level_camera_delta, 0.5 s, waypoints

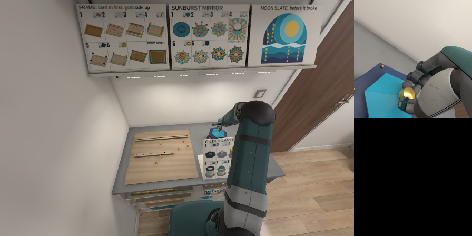R 340 705 636, 6 100 -2, 20 0 98, 13, tips 15 31 124, 24 59 125, 6 60 125. Base. Camera 1706, 0 68 74, 100 0 0

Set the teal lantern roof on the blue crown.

R501508500500500500487t502515495i498492497m500493497 B500500500
